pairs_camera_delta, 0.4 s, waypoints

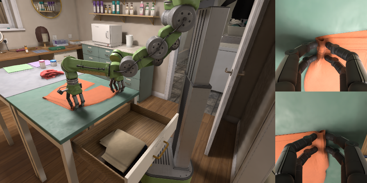R -150 -4 1097, -5 89 45, 83 29 -48, 18, tips 19 -16 147, 18 18 146, -18 18 146, -18 -16 146. L -366 85 896, -5 89 45, -80 -31 52, 17, tips 18 17 147, 18 -16 147, -18 -18 147, -18 17 147. Base. Camera 653, 5 -89 -45

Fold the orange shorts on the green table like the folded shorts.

R: position x=-3 y=+2 z=+3 rotation rx=-0.2 ry=+0.2 rz=-0.4 grip=-14 thumb thumb_x=+0 thumb_y=+8 thumb_z=+0 index index_x=+0 index_y=-7 index_z=+0 middle middle_x=+0 middle_y=-7 middle_z=+0 ring ring_x=+0 ring_y=+7 ring_z=+0 | L: position x=-3 y=+2 z=+4 rotation rx=-0.1 ry=+0.1 rz=-0.3 grip=-15 thumb thumb_x=+0 thumb_y=-7 thumb_z=+0 index index_x=+0 index_y=+9 index_z=+0 middle middle_x=+0 middle_y=+7 middle_z=+0 ring ring_x=+0 ring_y=-8 ring_z=+0 | base forward=+0 left=+0 turn_left=+0.0
